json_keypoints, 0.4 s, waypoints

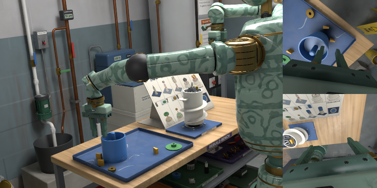R 426 -331 317, 0 0 -100, 0 -100 0, 110. L 591 380 112, 1 -1 -100, 97 23 1, 37. Base. Camera -400 1300 613, 62 -75 -25, -78 -62 -8
{"right": {"points": [426.7, -330.6, 437.0, 426.4, -265.6, 317.0, 426.4, -395.6, 317.0]}, "left": {"points": [589.8, 380.6, 232.0, 618.4, 386.2, 112.2, 563.0, 373.2, 111.9]}, "base": [0.0, 0.0, 0.000]}

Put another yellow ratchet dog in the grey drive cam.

{"right": {"points": [426.2, -331.0, 437.6, 426.1, -266.0, 317.6, 426.1, -396.0, 317.6]}, "left": {"points": [556.1, 357.3, 265.0, 585.0, 363.8, 145.4, 530.5, 351.5, 144.6]}, "base": [-0.2, -0.6, -0.001]}
